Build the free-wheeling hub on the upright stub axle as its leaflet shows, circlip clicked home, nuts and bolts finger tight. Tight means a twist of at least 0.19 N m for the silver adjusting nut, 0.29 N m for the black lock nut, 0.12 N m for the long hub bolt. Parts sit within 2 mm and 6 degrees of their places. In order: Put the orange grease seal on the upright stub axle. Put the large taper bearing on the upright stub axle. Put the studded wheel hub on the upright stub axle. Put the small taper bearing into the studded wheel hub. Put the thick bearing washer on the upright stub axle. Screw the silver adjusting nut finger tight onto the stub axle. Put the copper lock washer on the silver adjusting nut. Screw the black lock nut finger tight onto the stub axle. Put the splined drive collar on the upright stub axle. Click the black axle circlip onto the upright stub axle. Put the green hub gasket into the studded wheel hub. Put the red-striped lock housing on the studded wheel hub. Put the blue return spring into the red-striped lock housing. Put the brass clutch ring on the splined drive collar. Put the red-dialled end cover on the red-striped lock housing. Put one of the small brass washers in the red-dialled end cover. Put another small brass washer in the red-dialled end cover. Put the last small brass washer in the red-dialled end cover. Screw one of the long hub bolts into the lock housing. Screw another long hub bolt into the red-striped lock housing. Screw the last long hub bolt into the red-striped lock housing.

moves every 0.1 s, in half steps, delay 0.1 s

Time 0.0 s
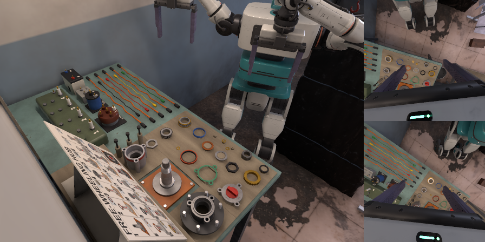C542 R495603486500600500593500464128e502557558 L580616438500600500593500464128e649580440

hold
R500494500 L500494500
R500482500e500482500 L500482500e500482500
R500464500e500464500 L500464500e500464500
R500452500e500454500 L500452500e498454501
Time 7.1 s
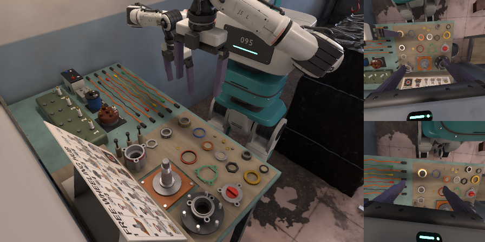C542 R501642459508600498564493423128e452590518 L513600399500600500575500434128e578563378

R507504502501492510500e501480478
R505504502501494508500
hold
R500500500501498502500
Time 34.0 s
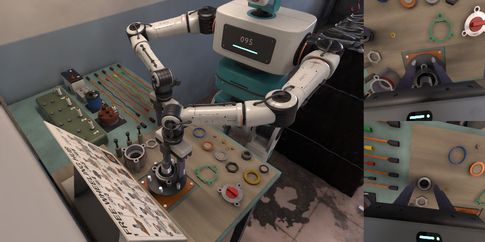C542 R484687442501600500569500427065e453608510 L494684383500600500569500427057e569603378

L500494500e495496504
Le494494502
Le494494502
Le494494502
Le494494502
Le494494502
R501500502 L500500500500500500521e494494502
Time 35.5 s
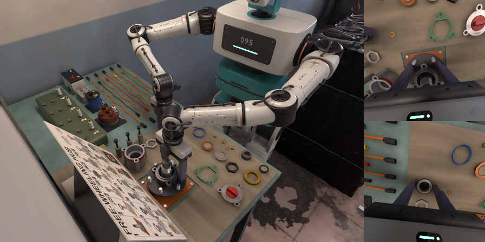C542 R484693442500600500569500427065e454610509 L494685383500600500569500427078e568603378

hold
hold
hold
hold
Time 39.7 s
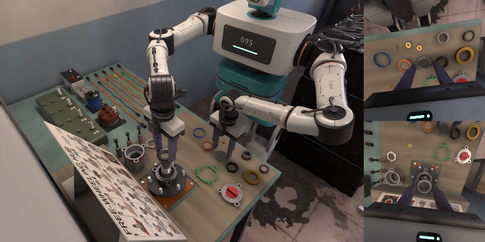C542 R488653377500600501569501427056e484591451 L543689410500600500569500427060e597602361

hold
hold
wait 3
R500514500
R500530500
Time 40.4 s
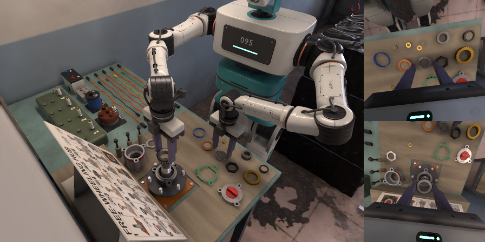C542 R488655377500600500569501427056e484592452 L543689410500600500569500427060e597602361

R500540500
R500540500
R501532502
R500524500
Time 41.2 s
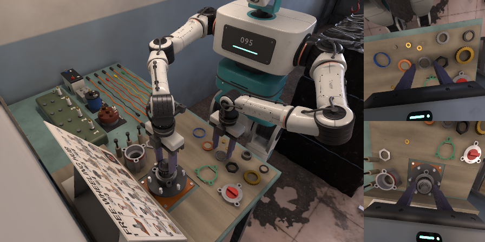C542 R488670377500600500569501427056e484601452 L543689410500600500569500427060e597602361

R500524500e501508502
R500520500e501504502
R500516500e500502500
R500514500
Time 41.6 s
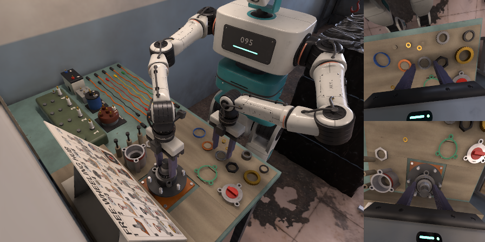C542 R488675377500600501569501427056e484602452 L543689410500600500569500427060e597602361

R499506498
hold
hold
R500502500499500498514 L500516500
R500502500499500498510 L499530498
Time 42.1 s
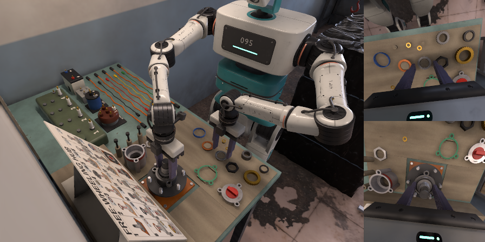C542 R488675377500600500569501427056e484602452 L543689410500600500569500427060e597603362

L499528498
L500518500
L501510502
hold
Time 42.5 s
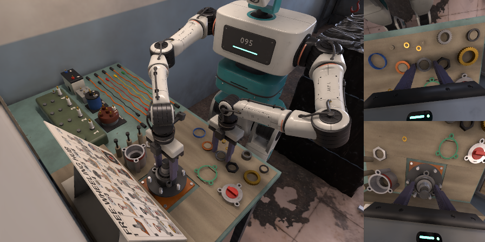C542 R488676377500600500569500427066e484603452 L543694410500600500569500427060e597606362

R500500500
L500500500500500500481
hold
hold
hold
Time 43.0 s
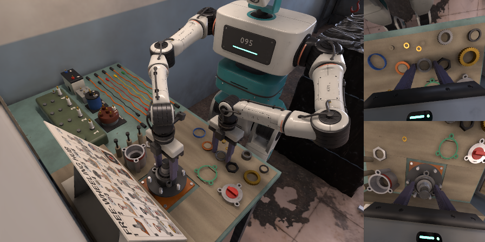C542 R488676377500600500569500427066e484603452 L543694410500600500569500427051e597606362

hold
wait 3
R500484500
R500464500 L499496498
R500438500 L500488500
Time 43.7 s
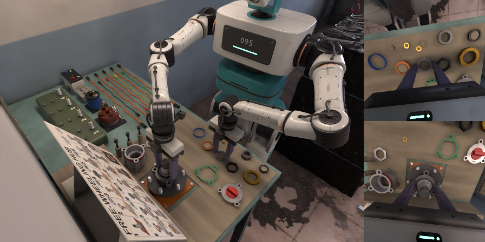C542 R488673377500600500569500427066e484602452 L543694410500600500569500427051e597606362

R499420504500496500500 L497476499
R494420519500478500500 L490460495
R487434536500454500500 L479446488e495462498
R473450564500426500500 L457436474
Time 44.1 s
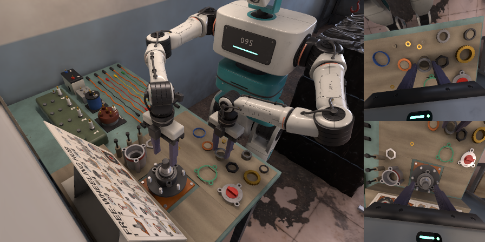C542 R486656381500600500580500441066e478593456 L541686408500600500569500427051e596601361

R466464587500404500490e426482580 L437430464
R463476601502396499500e428486592 L424432458
R461490604502394499500 L421436455
R461506604502394499500 L421440453
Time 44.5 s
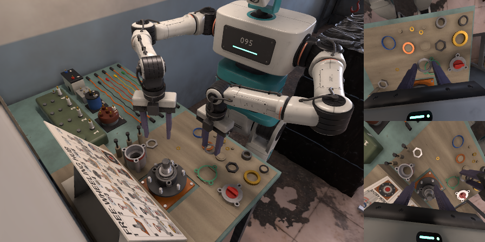C542 R478650401500600499599500512056e462591475 L525671400501600500569500427051e590594363

R462524600503394501500 L417444450
R467548589503394501500 L416450451
R471568577504396499500e477528575 L413452449e446478533
R478588560504402499500e486530560 L412458447e442476541
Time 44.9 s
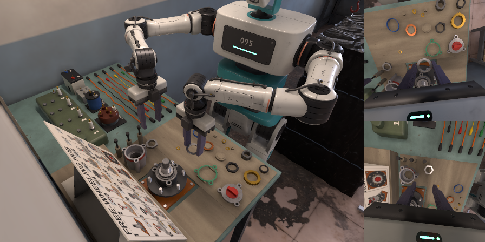C542 R471659421500600499561501579056e454596494 L507660389501600501569500427051e579589369

R485598543502412499500 L415464449
R491600524500446500500 L423478452
R495594510 L436492461
R499578504 L457510474
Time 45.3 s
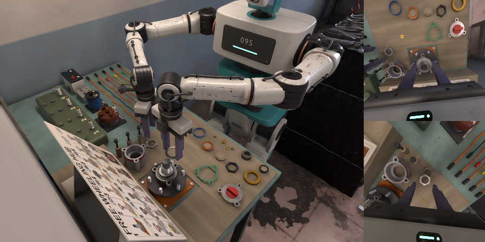C542 R469681427500600500523500597056e454605500 L491654379501600501569500427051e565588381

R501556502 L478518484
R500534500 L493514492
R500520500
hold
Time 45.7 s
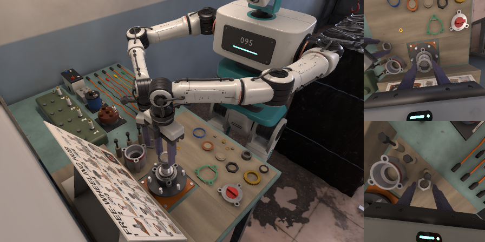C542 R469689427500600500524500597056e455609500 L488657377500600500569500427051e563590383

hold
hold
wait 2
L498516501
L498532501
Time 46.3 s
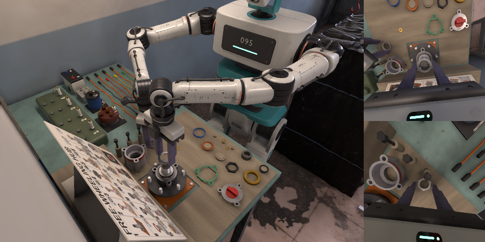C542 R469689427500600500524500597056e455609500 L488658377500600500569500427051e563590383

L500542500
L500542500
L500534500
L500526500
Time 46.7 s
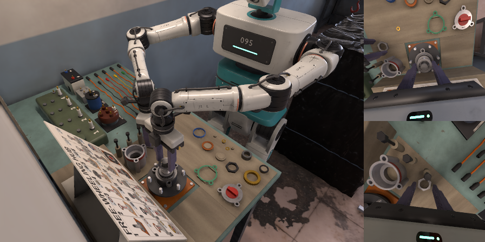C542 R469690427500600500524500597056e455609500 L488667377500600500569500427051e562595384

L500528500
L500534500
L500530500
L500520500
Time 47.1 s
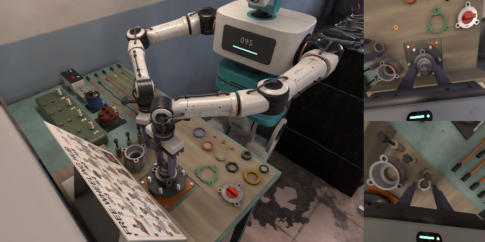C542 R469690427500600500524500597056e455609500 L488673377500600500569500427051e562599384

hold
L500502500
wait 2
R502518499 L500502500500500500514
R504534499 L500502500500500500510
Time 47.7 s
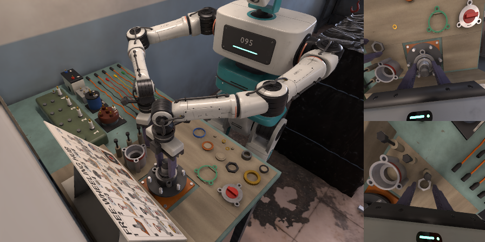C542 R469690427500600500524500597056e455610500 L488674377500600500569500427051e562599384

R502536499
R500524500
R500512500
R500504500
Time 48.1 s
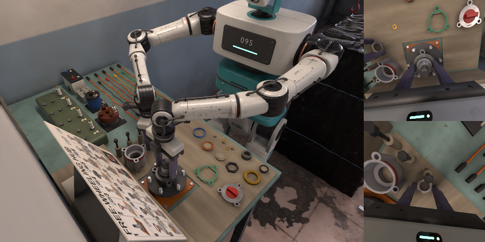C542 R469696427500600500524500597056e455613499 L488674377500600500569500427061e562599384

hold
R498500501500500500483
hold
R500500500
hold
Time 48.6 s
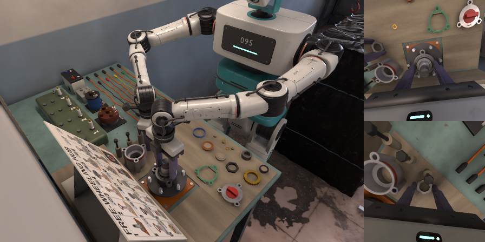C542 R469697427500600500524500597056e455613499 L488674377500600500569500427061e562599384

hold
hold
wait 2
L500484500
R500498500 L500462500e505474496
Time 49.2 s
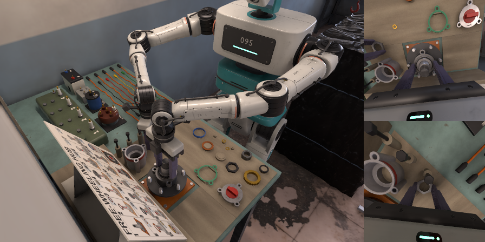C542 R469697427500600500524500597047e455613499 L488674377500600500569500427061e562599384

R500488500 L500438500e504460494
R500476500500496500500 L504422501500498500500e508454493
R501458497500482500500e494478500 L525430506500486500500
R502440493500464500500 L551450514500470500500
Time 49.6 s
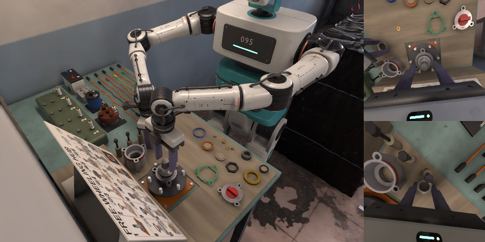C542 R469693427500600500521500598047e455610500 L489660377500600499570500429061e565590381

R508420480500446500500 L577484522502458499500
R512408468502434499500 L596516527502450499493
R517408452502430499500 L603534528502448499500
R524416439500428500500 L603542530502448499500
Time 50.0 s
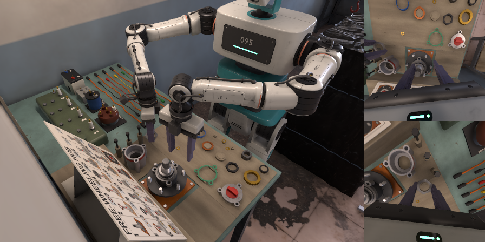C542 R471675422500600500479500598047e455602493 L506658382499600499589500455061e583588367

R526428428498426501500 L599546530501446497500e573510465
R528438421500426500500e530462420 L599550530503446497500
R532448413500428500500 L596554528502448499500
R534456406498428501500 L594556527502448499500
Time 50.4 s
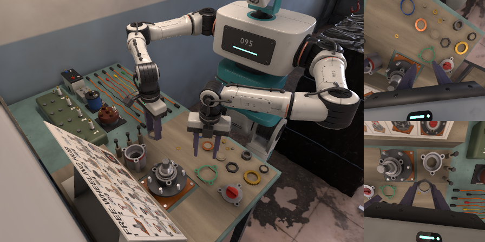C542 R477660406501600501430500572047e462594476 L527668389499600499600501493054e599591361

R535470406498430501500 L589562527502450499500
R534480406498438501500 L584562524501456497500
R529492416496462501500 L570558520501474497500
R523502431496486501500 L552552516502490499500
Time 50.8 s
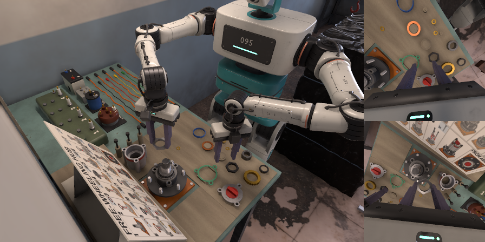C542 R485654386501600501405501531047e476592458 L546681394500600499596500527054e611598358

R514510453 L531542511
R508516474 L514530504
R501512489 L505516502
hold
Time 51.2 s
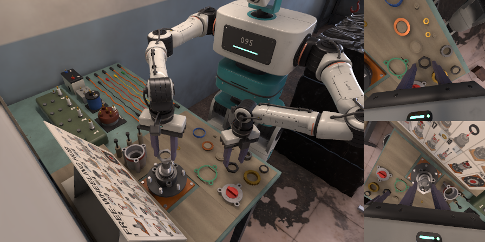C542 R488656377501600500404500529047e483593452 L552690396500600500596500529054e614601358

hold
hold
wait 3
R501514502
R501530502
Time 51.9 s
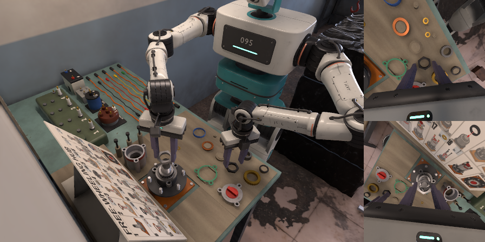C542 R488656377500600500404500529047e483593452 L552690396500600500596500529054e614601358

R501542502
R502542499
R500534500
R500526500e500506500
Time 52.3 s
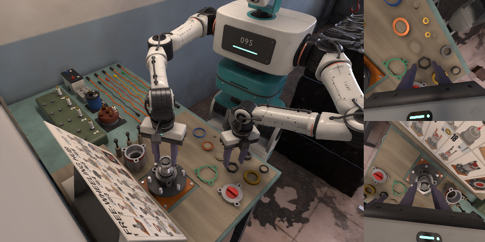C542 R488665377500600500404500529047e483598452 L552690396500600500596500529054e614601358

R500522500
R500522500
R500522500
R500516500
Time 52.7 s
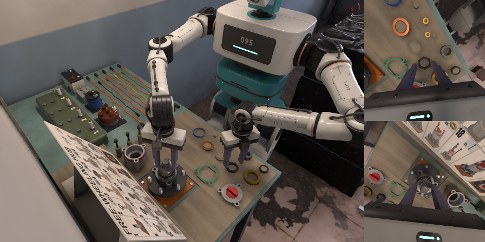C542 R488670377500600500404500529047e483600452 L552690396500600500596500529054e614601358

hold
R500502500
hold
hold
R500502500500544500500
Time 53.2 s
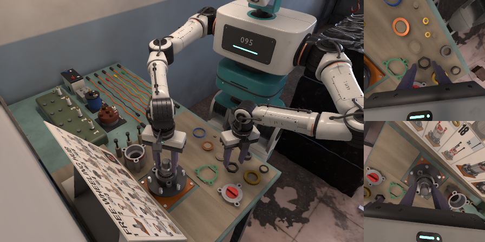C542 R488672377500600500404500529047e483600452 L552690396500600500596500529054e614601358

R500502500500590500500
R500502500500606500500
R500502500500606500500e499498498
R500502500500606500500
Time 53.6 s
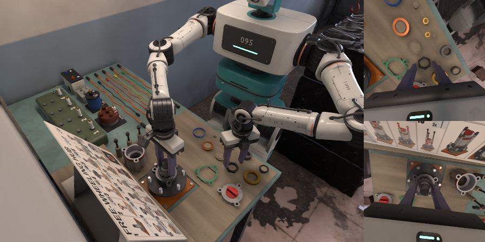C542 R488672377500600500448500585047e483601452 L552690396500600500596500529054e614601358

R498502501500608500500
R498502501500608500500
R499502503500606500500e499498498
R499502503500606500500
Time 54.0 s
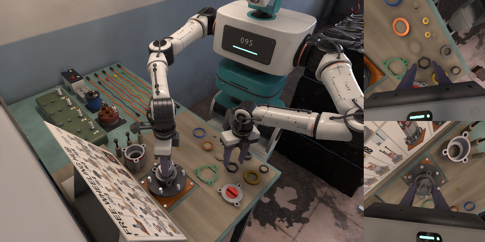C542 R488672377500600499525501597047e483601452 L552690396500600500596500529054e614601358

R501502502502608499500
R501502502502608499500 L500500500
R501502502500608500500e499498498
R501502502500608500500
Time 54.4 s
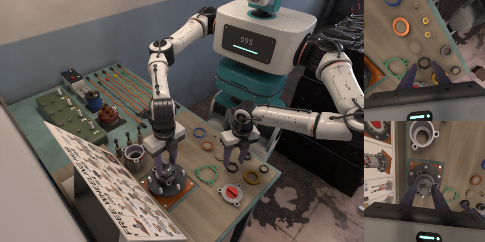C542 R488672377500600500588501548047e483601452 L552690396500600500596500529054e614601358

R501502502500606500500
R501502504499606498500
R501502504499608498500
R501502504502608499500e503502501
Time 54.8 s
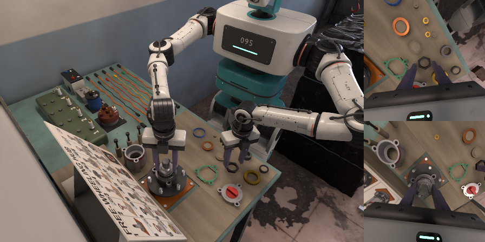C542 R488672377499600499595500470047e483602452 L552690396500600500596500529054e614601358

R501502504502606499500
R503502501501606497500
R503502501501608497500e502500499
R503502501499608498500
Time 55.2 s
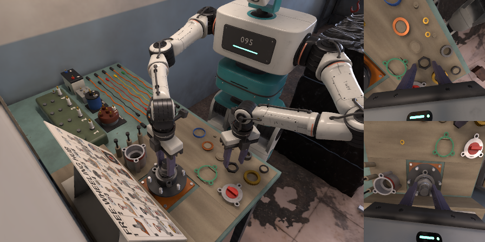C542 R488672377499600500544500410047e484602452 L552690396500600500596500529054e614601358

R503502501499606498500
R503502501499606498500
R503502501499608498500e498500501
R503502501499608498500
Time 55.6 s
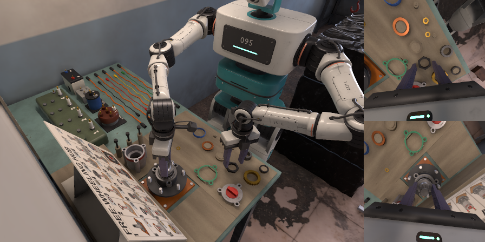C542 R488672377500600500466500406047e484603452 L552689396500600500596500529054e614601358

R503502501499608498500
R502502499500606500500
R502504499500598500514
R502502499498562501500e496498501
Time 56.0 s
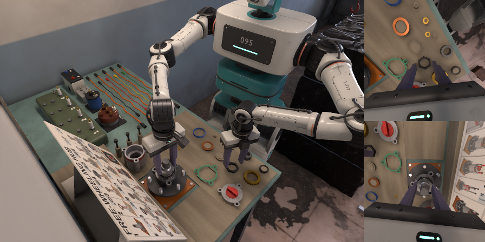C542 R488672377500600501410500457047e484604452 L552689396500600500596500529054e614601358

R502502499500524500500
hold
hold
R500500500498498501500
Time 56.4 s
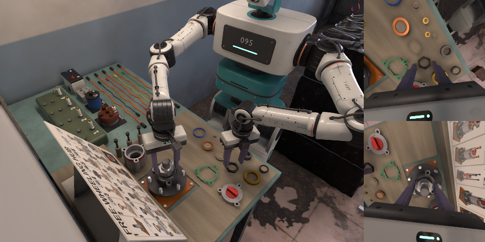C542 R488672377500600501406500467061e484603452 L552690396500600500596500529054e614601358

R498500501498492501500
R498500501500454500500
R500500500500412500500
R502500499500392500500
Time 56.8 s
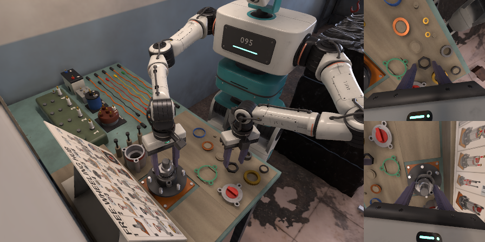C542 R488672377500600500422500437061e483603452 L552690396500600500596500529054e614601358

R500500500500390500500
R500500500500390500500e499492498
R500500500500390500500
R500498500500390500500
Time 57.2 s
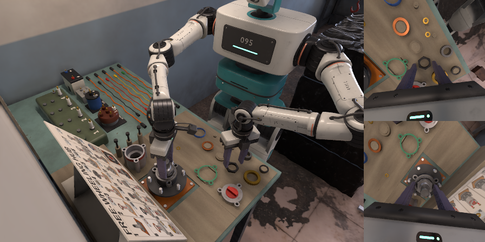C542 R488672377500600500494500400061e483603452 L552689396500600500596500529054e614601358

R500500500500390500500
R500500500500388500500
R500500500500388500500e501492496
R500500500501390502500
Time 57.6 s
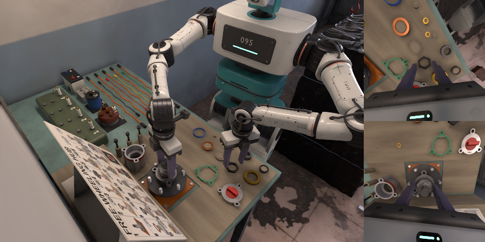C542 R488672377500600500570500429061e483602452 L552690396500600500596500529054e614601358

R499498498500390500500
R500498500500390500500
R500500500500390500500
R500500500500390500500e501492497
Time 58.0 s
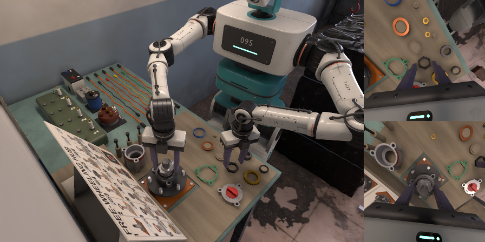C542 R488672377500600500600500504061e483602452 L552690396500600500596500529054e614601358

R500500500500390500500
R500500500501390502500
R500502500500390500500
R500500500500390500500
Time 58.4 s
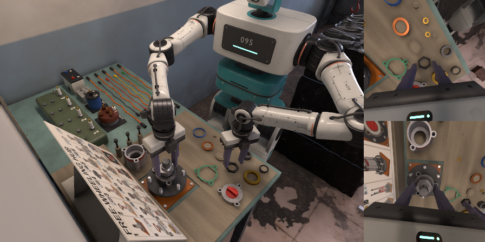C542 R488672377500600500564500577061e483602452 L552690396500600500596500529054e614601358

R498500501500390500500e498492501
R500500500500390500500
R500498500500390500500
R502498499500388500500
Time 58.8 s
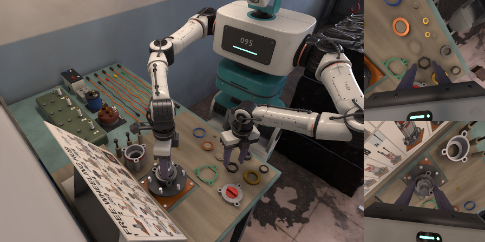C542 R488672377500600500487500599061e483601452 L552690396500600500596500529054e614602358

R500500500500392500500
R500500500500410500500e500498500
R498500501500434500500
R497500499498464501500
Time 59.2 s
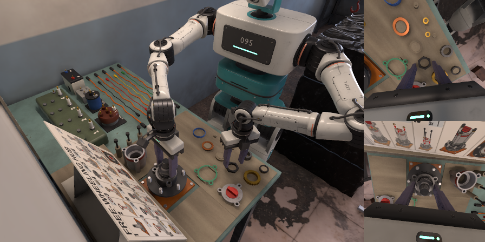C542 R488672377500600500428499569061e483601452 L552689396500600500596500529054e614601358

hold
R500500500
R503500501500500500478
hold
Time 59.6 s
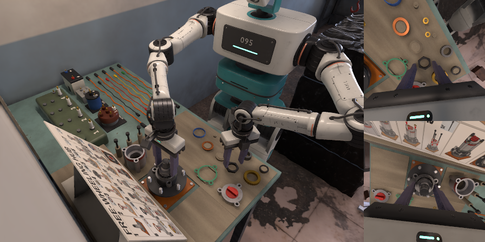C542 R488672377500600500424500565061e483601452 L552690396500600500596500529054e614601358

R500500500
hold
hold
hold
R500500500500546500491
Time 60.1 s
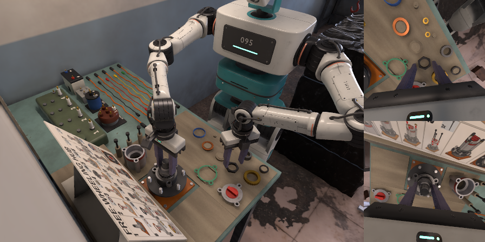C542 R488672377500600500424500565047e483601452 L552690396500600500596500529054e614601358

R500500500500590500500e501496497
R500500500499606498500
R498500501499606498500
R498500501500606500500
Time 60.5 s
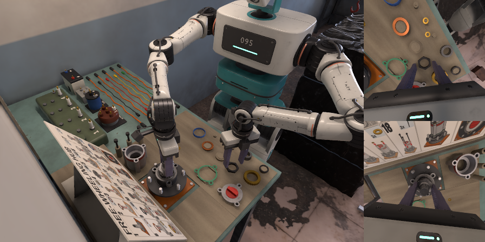C542 R488672377500600500487500599047e483601452 L552690396500600500596500529054e614601358

R498500501500606500500e501496497
R498500501500608500500
R499500503500608500500
R499500503500606500500
